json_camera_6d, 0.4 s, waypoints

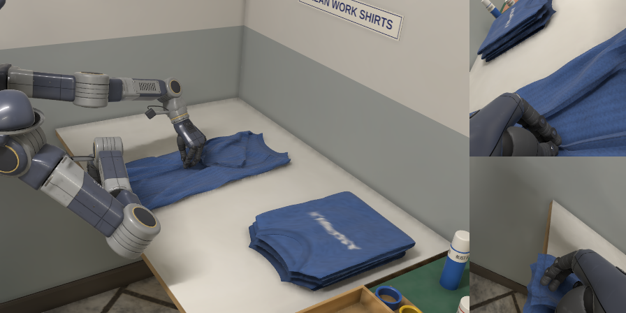R -400 83 1629, -12 80 59, -35 -59 73, 38, tips 15 20 124, 23 73 125, 7 73 125, -10 40 66, -21 39 60. L -148 23 1769, -11 86 50, -78 -39 50, 0, tips 14 -40 125, 24 -46 124, 6 -49 126, -10 -43 56, -22 -42 51. Base. Camera 1692, 7 -88 -47
{"right": {"position": [-0.400, 0.083, 1.629], "rotation": [-0.929, 0.117, -0.351, -0.349, -0.590, 0.728], "gripper": 0.038, "thumb": [0.015, 0.020, 0.124], "index": [0.023, 0.073, 0.125], "middle": [0.007, 0.073, 0.125], "ring": [-0.010, 0.040, 0.066], "little": [-0.021, 0.039, 0.060]}, "left": {"position": [-0.148, 0.023, 1.769], "rotation": [-0.621, 0.332, -0.710, -0.776, -0.386, 0.499], "gripper": 0.000, "thumb": [0.014, -0.040, 0.125], "index": [0.024, -0.046, 0.124], "middle": [0.006, -0.049, 0.126], "ring": [-0.010, -0.043, 0.056], "little": [-0.022, -0.042, 0.051]}, "base": [0.000, 0.000, 0.000]}

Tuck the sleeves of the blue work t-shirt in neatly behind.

{"right": {"position": [-0.336, 0.036, 1.549], "rotation": [-0.990, 0.010, -0.140, -0.124, -0.537, 0.835], "gripper": 0.038, "thumb": [0.015, 0.020, 0.124], "index": [0.023, 0.074, 0.125], "middle": [0.007, 0.073, 0.125], "ring": [-0.010, 0.040, 0.065], "little": [-0.021, 0.039, 0.060]}, "left": {"position": [-0.148, 0.023, 1.769], "rotation": [-0.621, 0.332, -0.710, -0.776, -0.385, 0.499], "gripper": 0.000, "thumb": [0.020, -0.082, 0.102], "index": [0.017, -0.029, 0.115], "middle": [0.003, -0.028, 0.112], "ring": [-0.010, -0.043, 0.056], "little": [-0.022, -0.042, 0.051]}, "base": [0.000, 0.000, 0.000]}
